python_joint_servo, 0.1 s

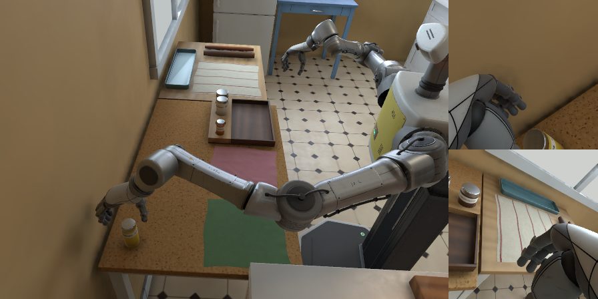R joints -2 80 21 144 63 -98 67, 447 -460 192, -1 0 -100, 92 -39 0, 54, tips 13 16 134, 25 85 135, 6 86 135, -11 86 132. L joints 69 50 -48 53 59 -64 26, 862 459 127, 0 0 -100, -98 -18 0, 85, tips 10 0 134, 25 -101 136, 6 -101 135, -11 -103 131. Torso joints 637. Base. Camera 509 969 871, 12 -75 -65, -98 -20 5
right.servo_j([-0.039, 1.388, 0.372, 2.516, 1.107, -1.703, 1.169])
right.gripper.move(0.054)
right.move_thumb(0.013, 0.016, 0.134)
right.move_index(0.025, 0.085, 0.135)
right.move_middle(0.006, 0.086, 0.135)
right.move_ring(-0.011, 0.086, 0.132)
left.servo_j([1.207, 0.868, -0.839, 0.927, 1.028, -1.124, 0.458])
left.gripper.move(0.085)
left.move_thumb(0.010, 0.000, 0.134)
left.move_index(0.025, -0.101, 0.136)
left.move_middle(0.006, -0.101, 0.135)
left.move_ring(-0.011, -0.103, 0.131)
torso.move(0.637)
base.move(0.000, 0.000, 0.000)

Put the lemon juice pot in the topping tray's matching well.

right.servo_j([-0.038, 1.389, 0.371, 2.515, 1.107, -1.702, 1.170])
left.servo_j([1.176, 0.855, -0.839, 0.923, 1.012, -1.092, 0.466])
left.gripper.move(0.078)
left.move_thumb(0.011, -0.005, 0.134)
left.move_index(0.025, -0.096, 0.136)
left.move_middle(0.006, -0.096, 0.135)
left.move_ring(-0.011, -0.098, 0.131)
